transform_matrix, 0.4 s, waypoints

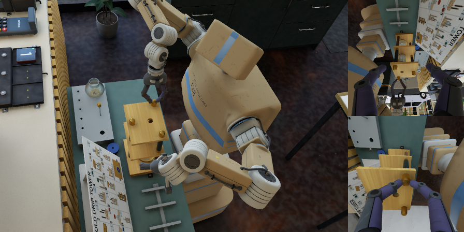R 273 -69 322, 2 19 -98, -99 11 0, 14, tips 0 -16 146, 0 15 147. L 368 234 397, -5 -50 -86, 99 -10 0, 90, tips 0 54 146, 0 -53 147. Base. Camera 614 665 1436, -29 -47 -83, -93 35 13
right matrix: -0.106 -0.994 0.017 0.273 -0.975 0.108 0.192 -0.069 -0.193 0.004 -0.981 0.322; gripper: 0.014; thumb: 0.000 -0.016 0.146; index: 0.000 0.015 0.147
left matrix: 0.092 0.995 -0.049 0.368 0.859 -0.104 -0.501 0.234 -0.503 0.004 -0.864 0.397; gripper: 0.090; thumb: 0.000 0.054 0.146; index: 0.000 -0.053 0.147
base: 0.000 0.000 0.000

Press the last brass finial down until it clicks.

right matrix: -0.106 -0.994 0.016 0.272 -0.975 0.108 0.192 -0.070 -0.193 0.005 -0.981 0.316; gripper: 0.000; thumb: 0.000 -0.009 0.144; index: 0.000 0.006 0.143
left matrix: 0.092 0.995 -0.049 0.368 0.860 -0.104 -0.500 0.234 -0.502 0.004 -0.865 0.397; index: 0.000 -0.054 0.146
